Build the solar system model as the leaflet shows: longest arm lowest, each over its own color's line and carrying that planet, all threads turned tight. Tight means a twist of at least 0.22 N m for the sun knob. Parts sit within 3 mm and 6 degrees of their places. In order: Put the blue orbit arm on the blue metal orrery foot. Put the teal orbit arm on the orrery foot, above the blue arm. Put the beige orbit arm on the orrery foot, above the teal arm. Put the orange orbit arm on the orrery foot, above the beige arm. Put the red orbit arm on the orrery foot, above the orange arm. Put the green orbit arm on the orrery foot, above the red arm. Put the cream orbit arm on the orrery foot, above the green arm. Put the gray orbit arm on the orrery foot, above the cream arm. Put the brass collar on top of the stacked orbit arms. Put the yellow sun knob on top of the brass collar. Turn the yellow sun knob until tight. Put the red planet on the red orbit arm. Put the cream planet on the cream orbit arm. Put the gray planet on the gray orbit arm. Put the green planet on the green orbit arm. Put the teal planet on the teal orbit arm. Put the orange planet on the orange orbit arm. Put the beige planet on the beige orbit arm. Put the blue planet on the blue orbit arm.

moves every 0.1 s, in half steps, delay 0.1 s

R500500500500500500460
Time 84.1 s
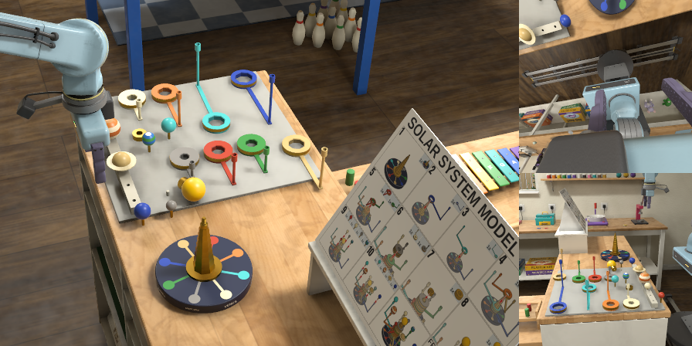C541 R437728530501600501535501406072e367652497

R511498510501498498460
R527496527502496494460
R548508549504494489466
R566524566505494485500
R577536576508492484500
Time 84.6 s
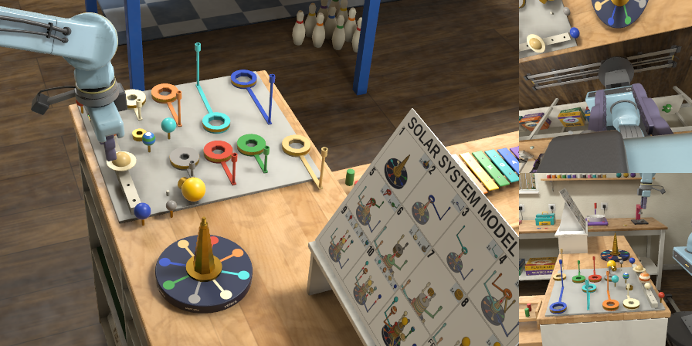C541 R445729537506600503538500408029e372653498

R579538577508490484500
R576538578509490482500
R578538579509492482500
R576538578509492482500
R577538576509490482500
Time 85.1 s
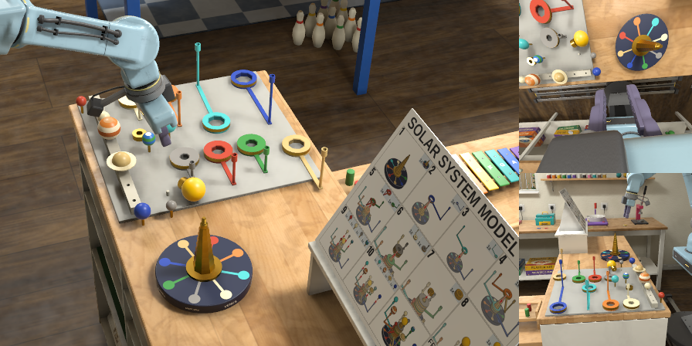C541 R465739558520597511546501411028e393658506

R578538579509490482500
R579536577508492484500
R578538579510492484500
R576536578511490483500
R576536578511490483500
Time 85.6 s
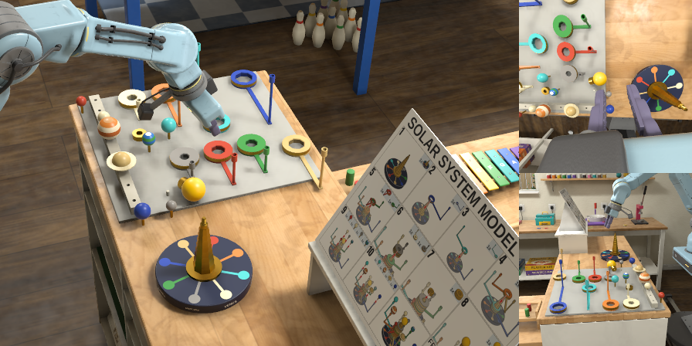C541 R486749579533592521553500415028e412669517

R578536579511492483500
R576536578512492483500
R576536578512492485500
R578538579512490485500
R576536578512490483500
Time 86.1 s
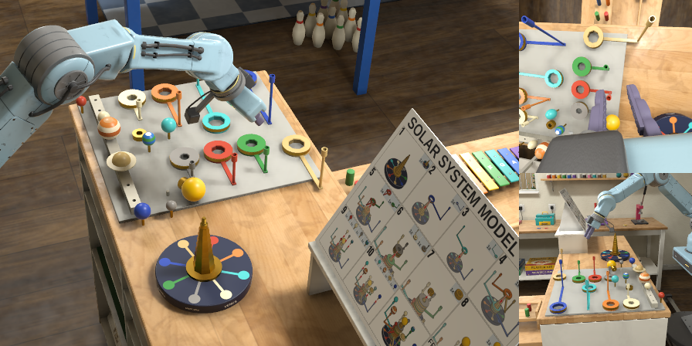C541 R506758601543584532560500420028e427687530

R570532572512492485500
R559528561508494488500
R540518538505496491500
R517508517
hold
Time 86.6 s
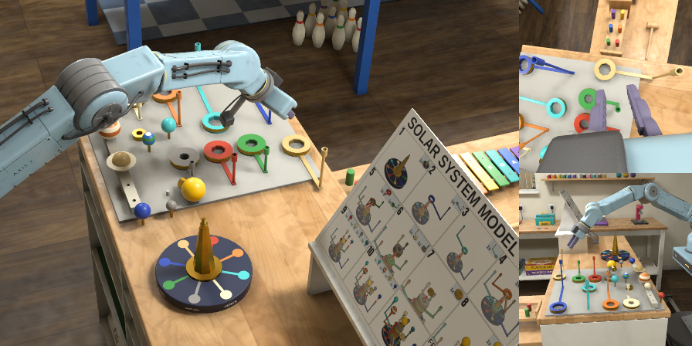C541 R521765615548577541565500424028e438708540

hold
hold
B500505500
B500517500
B500532500
B500545500
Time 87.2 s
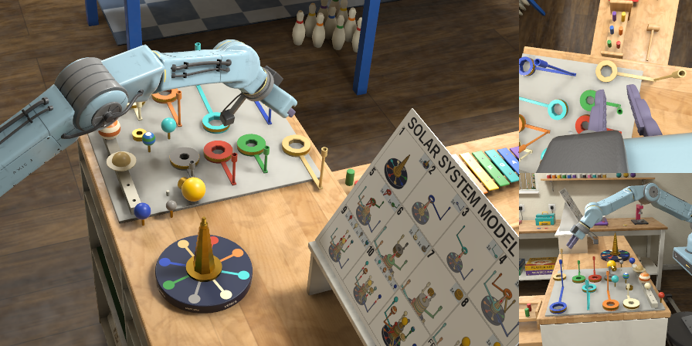C541 R520765618549577542565500424028e437708543

B500552500
B500553500
B500545501
B500532501
B500517500
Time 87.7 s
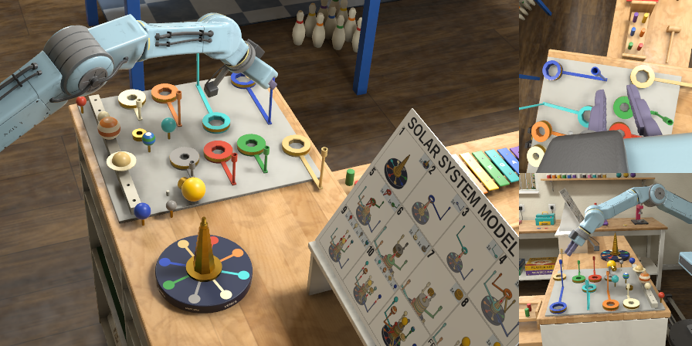C541 R512765641549577541565500424028e428708567

hold
hold
hold
hold
hold
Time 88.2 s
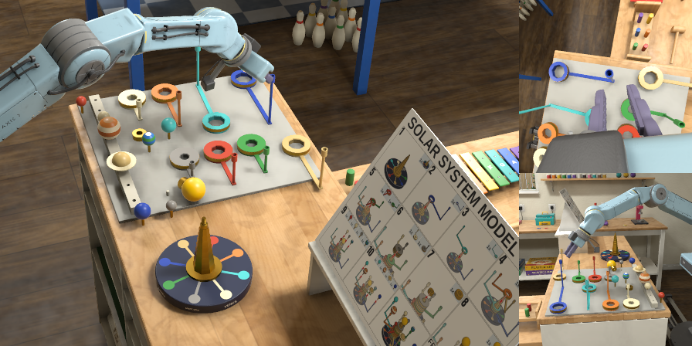C541 R510765646549577541565500424028e427708571

R501502503
R511510510
R522520521502500501500
R526526522
R523526519
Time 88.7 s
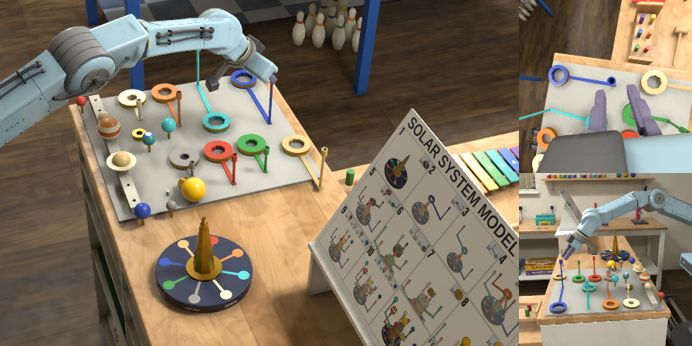C541 R513768649549577542565501424028e428713573

R519520513
R514518507
R508510503
hold
hold
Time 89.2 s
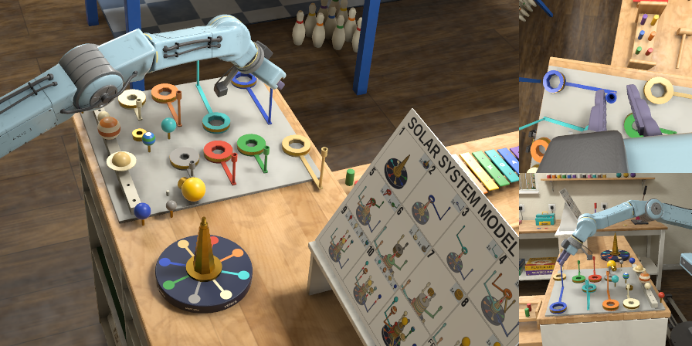C541 R516773652549577542565501424028e430725577

hold
hold
R500500500501500498472
hold
hold
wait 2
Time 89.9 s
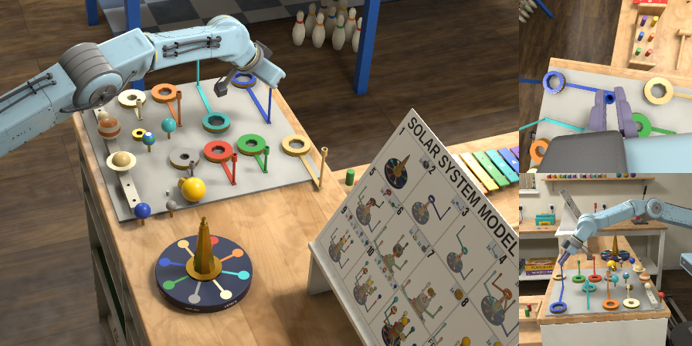C541 R516773652549576542565500424012e430724577

hold
R496490494500504500500
R489470483499510502500
R478460467500518500500
R469466449500526500500
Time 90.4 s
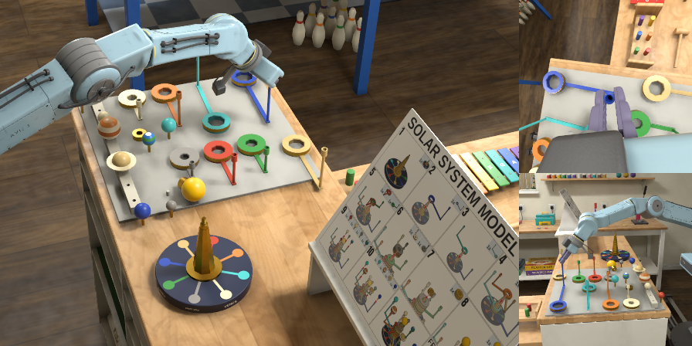C541 R516771651550576541563500422012e429720576

R463474438500532500500
R456474427500538500500
R451470419499544502500
R445466410499548502500
R445466410498548499500
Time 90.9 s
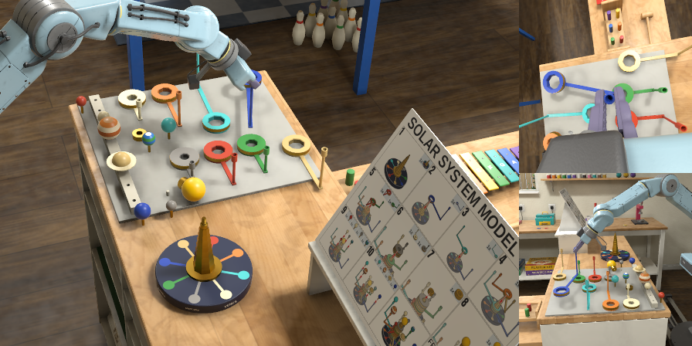C541 R505762632561576523534501406012e413694575

R443468410498548499500
R441468409500548500500
R443468410500548500500
R443468410498550499500
R441466411498550499500
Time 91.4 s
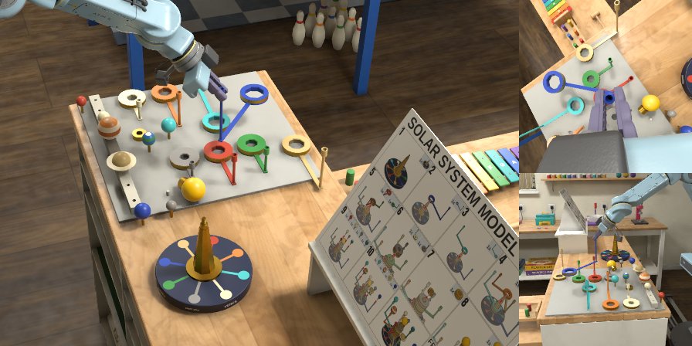C541 R490754608565576494490501400012e392679577

R442468413500548500500
R442468413500546500500e458470481
R440468413500548500500
R440468413498548499500
R438468412497548501500
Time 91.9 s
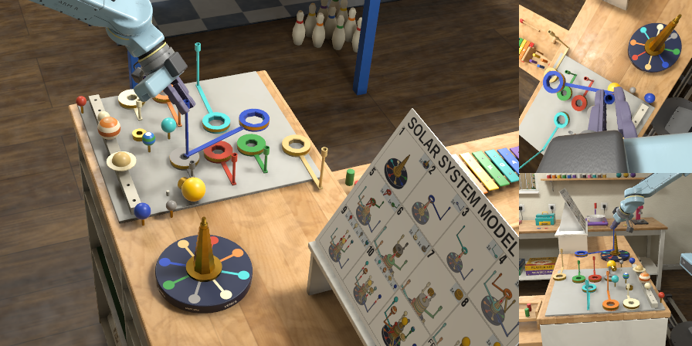C541 R474745583556576467448501415012e378670574

R438468412500548500500
R438466412500550500500
R439468416498548499500
R439468416498548499500
R439468416500548500500
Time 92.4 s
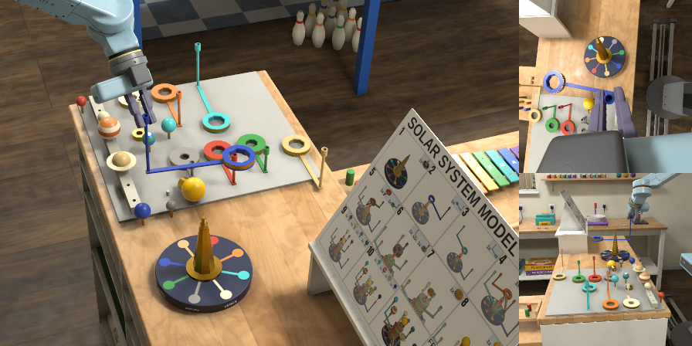C541 R457737559535576445416500446012e369663566

R439468416500548500500
R450482431498538499500
R462502450498528499500
R480510474497518501500
R493506491
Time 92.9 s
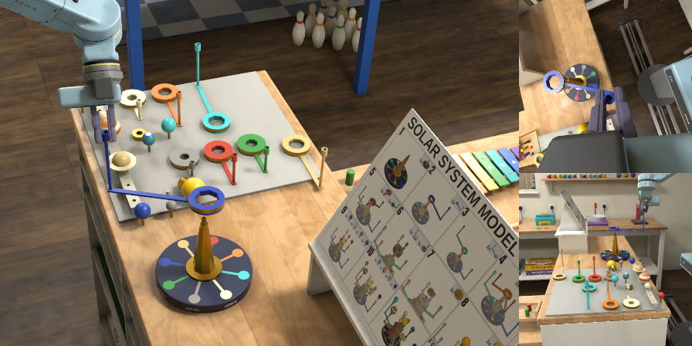C541 R443732539513576436402500481012e365659557

hold
hold
hold
hold
R504524499503498499500
R507550498505496498500
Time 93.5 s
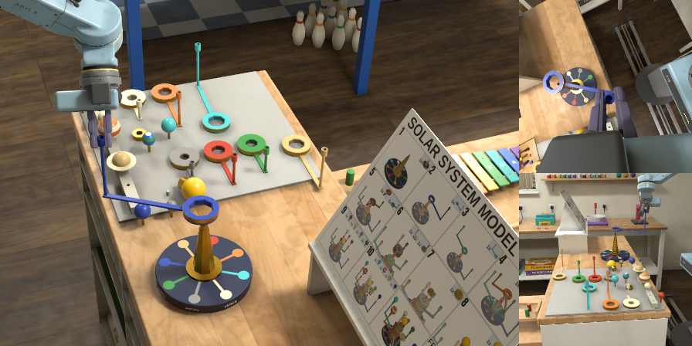C541 R442733538510576435401499484012e365659557

R504570499
R501576498
R500582500
R500580500
R499574502
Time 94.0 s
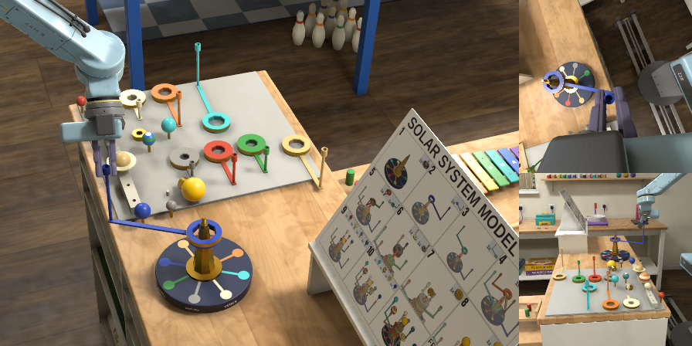C541 R443751538512577437402501483012e372664566

R499562502
R498546499
R500528500
R500520500
R500518500
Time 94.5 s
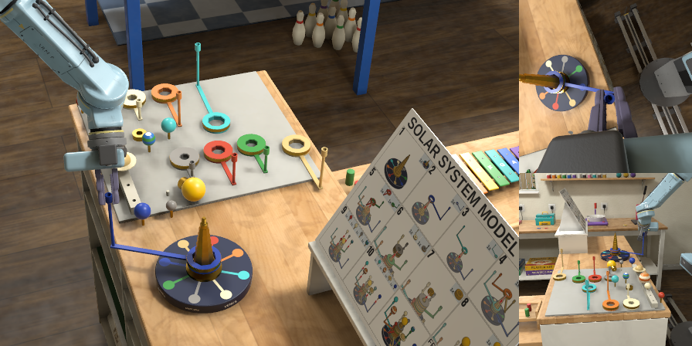C541 R443766538512577437402501483012e379671575

R500512500
hold
hold
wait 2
R500500500500500500516
hold
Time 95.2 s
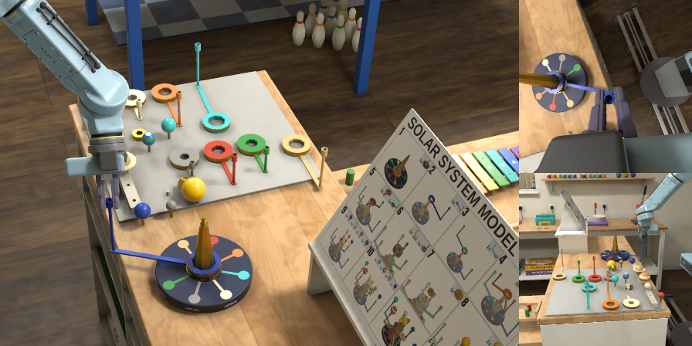C541 R443769538512577437401501483012e380672576

hold
hold
hold
hold
R502496501
R506490502
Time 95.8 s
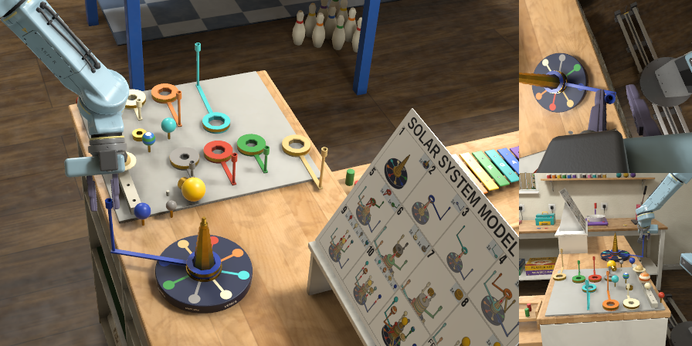C541 R443769538512577437401501483028e380672576

R507474505500498500500
R507454511500494500500
R509454535501482498500
R518478568500462500500
R524498594500448500500
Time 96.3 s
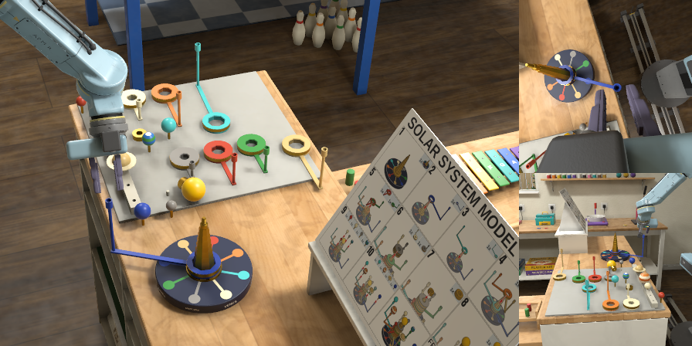C541 R445760544518577439404501473028e375668572

R526504601500444500500
R523504602500444500500
R525506602500444500500
R523504602500444500500
R523504602500444500500
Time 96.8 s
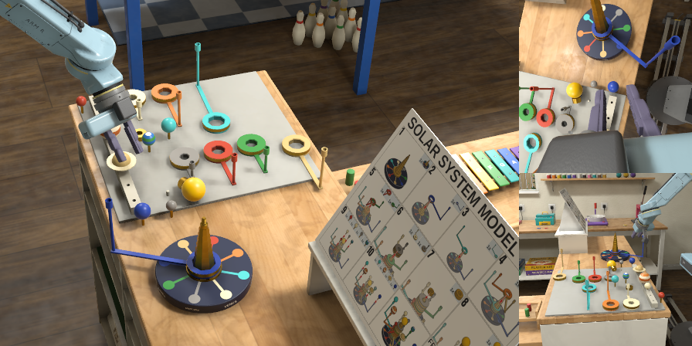C541 R451761568544577454427501432028e369669576

R523504602500444500500
R523506602500444500500
R521504603500444500500
R519504602502446501500
R520504605502444501500
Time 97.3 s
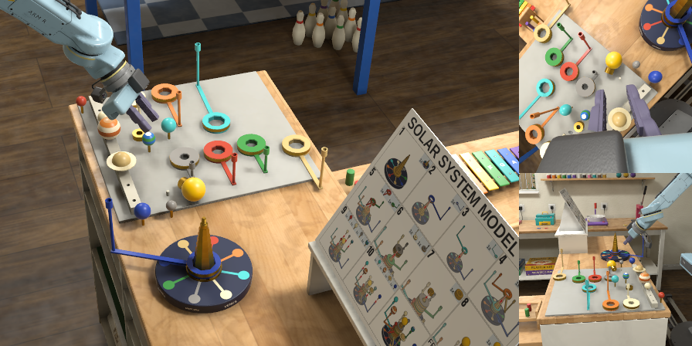C541 R457762599562577485475500403028e369671579

R521506601500444500500
R519506602500444500500
R519504602502444501500
R517504602502444501500
R519506602502444501500
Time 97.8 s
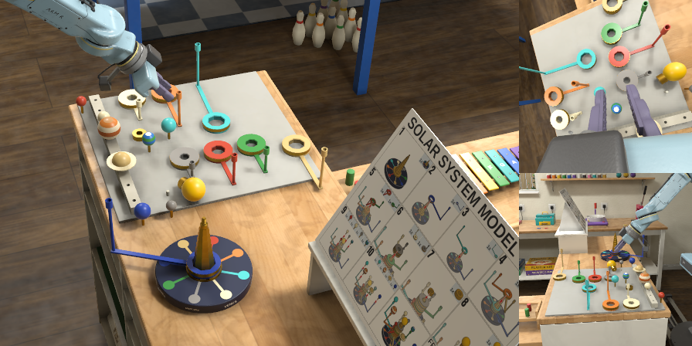C541 R462763627561577518527501404028e378674579

R516506603500444500500
R516504597500446500500
R514504596502448501500e590542479
R514504590502450501500e590552481
R512504591502450501500
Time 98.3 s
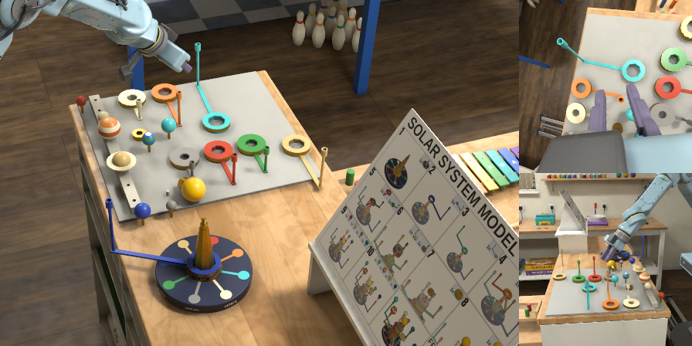C541 R466764654546577545570500429028e400682574

R514504592502448501500
R514506590502450501500
R515514576502462501500
R513520558502474501500
R508516532
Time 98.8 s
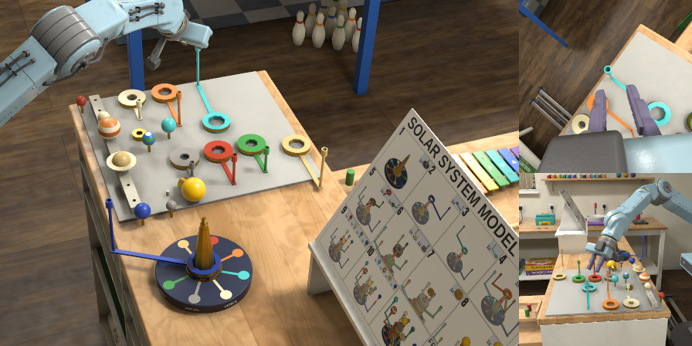C541 R469766677524577560593500463028e422704574

R502506511502496501500
R500500500
hold
hold
hold
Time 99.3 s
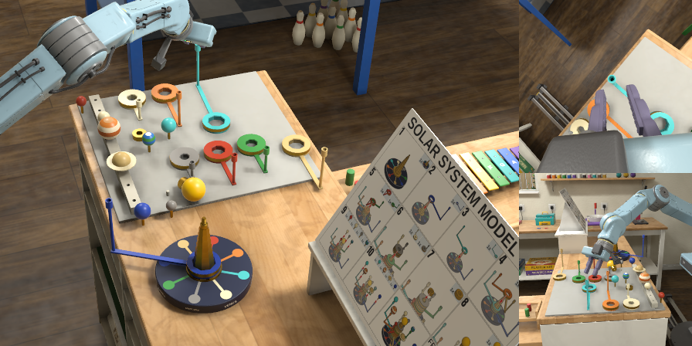C541 R469768680521576561594501466028e424710577

R505514510
R510528520
R511534523
R510526519
R509522516
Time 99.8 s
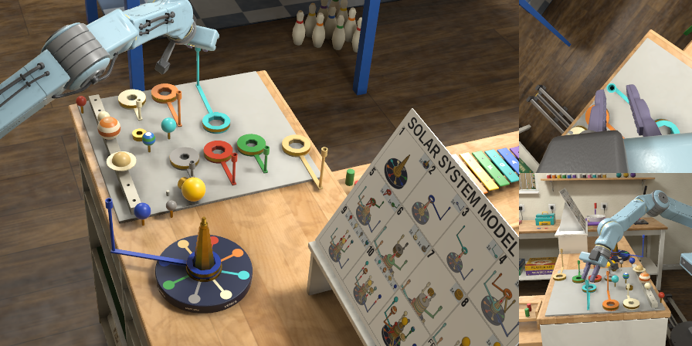C541 R471773683521576561594501466028e424716580

R508518513
hold
hold
R500500500
hold
hold
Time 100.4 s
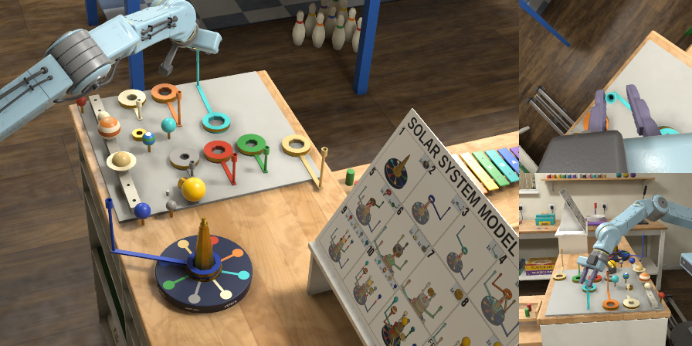C541 R473776685521576561594501466028e424721583

hold
R500500500500500500472
hold
hold
hold
hold
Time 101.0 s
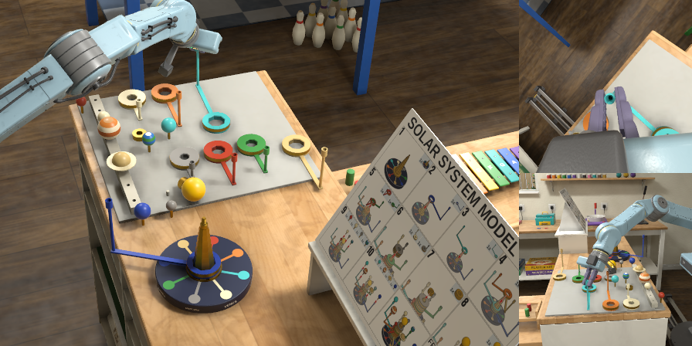C541 R473776685521576561594501466013e424721583

hold
R501486496500502500500
R503460491500504500500
R512444466498512499500
R524450432498526499500
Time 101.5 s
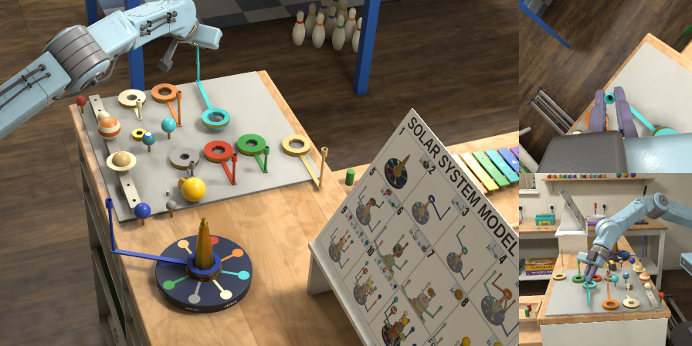C541 R473771684523576561593501464012e424719583

R536460407500534500500
R536470398500536500500
R538474395497540501500
R536472398497538501500
R538472395498538499500
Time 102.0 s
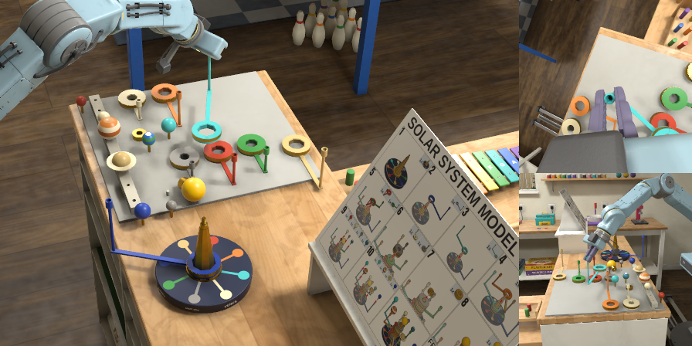C541 R481762662539576552579502439012e419697570

R538474395498538499500
R536474394498540499500e471454475
R534474398498538499500
R534474398497538501500
R534472398497538501500
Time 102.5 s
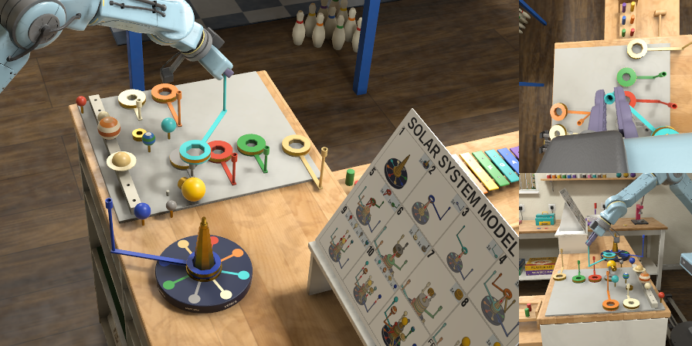C541 R491755633555576535552501415012e411683562

R537472396498538499500
R534474398498538499500
R534474398500538500500
R533474395499538502500
R533474395497538501500
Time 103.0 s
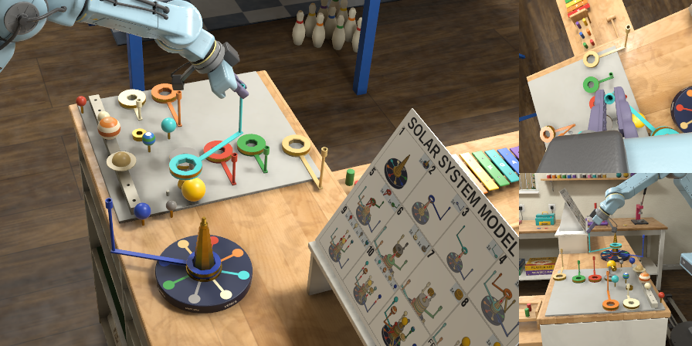C541 R502747602563577511515502401012e406677558

R533474395498538499500
R533474397498538499500
R531472394500540500500
R531472394500540500500
R531474396500538500500
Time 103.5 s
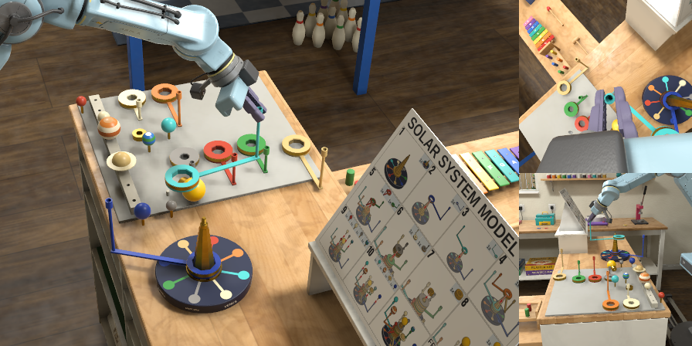C541 R510741576563577490482501402012e406675553

R531474396499538502500e523512478
R531474394497538501500e527516478
R531474396498538499500e531518479
R530474398500538500500e535522481
R530478398500538500500
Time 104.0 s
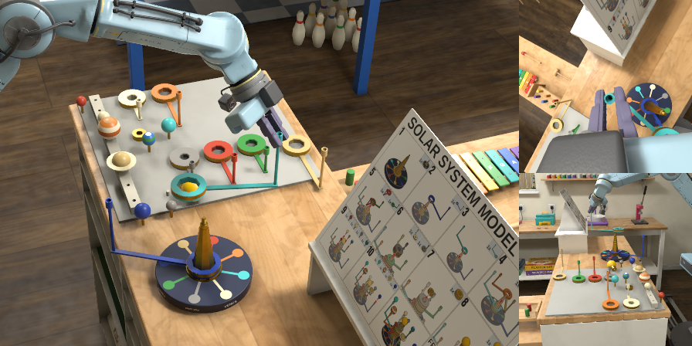C541 R519733545554577466446501416012e412678548

R531482396500538500500
R525502413500532500500
R514534448500520500500
R506542479498508499500
R500522494
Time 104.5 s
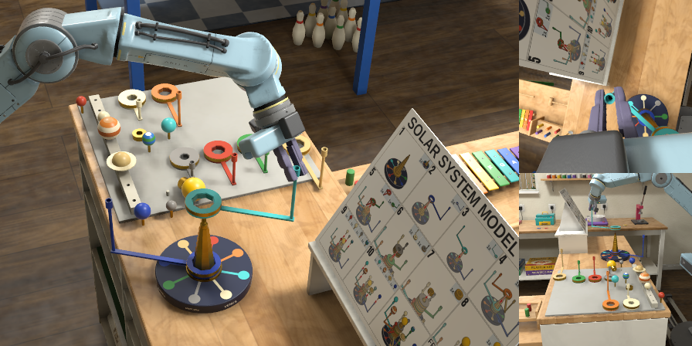C541 R526735524543577453425502434012e422686543

R498504499499500502500
R500500500
hold
hold
hold
R500528500
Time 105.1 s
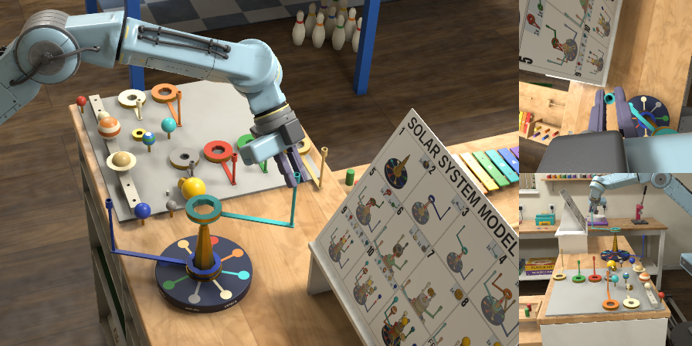C541 R526736524543577453425501434012e423687544

R500560500
R500582500
R499584502
R497584501
R499580502
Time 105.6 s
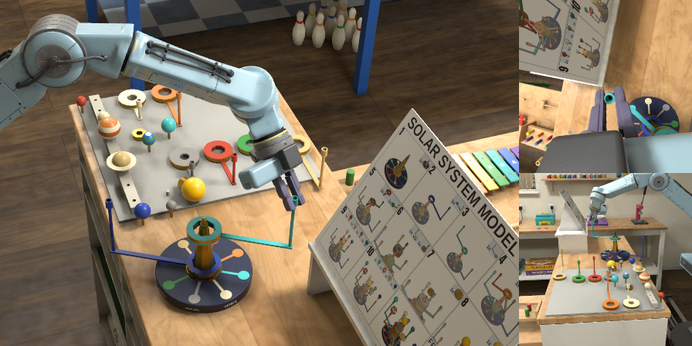C541 R526749524543577453425501434012e426691546

R500560500
R500540500
R498528499
R498522499
R498512499
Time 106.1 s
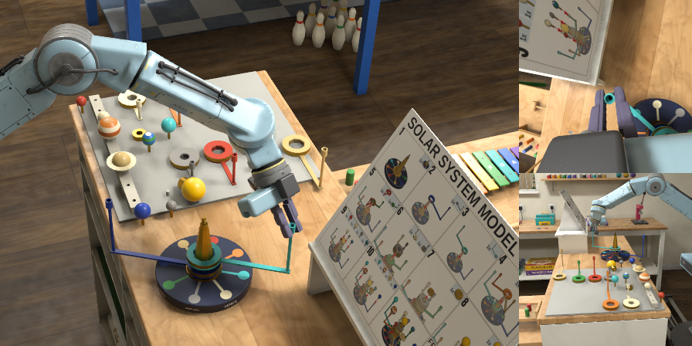C541 R526767524543577453425501434012e429696548

hold
hold
R500500500
hold
hold
R500500500500500500516
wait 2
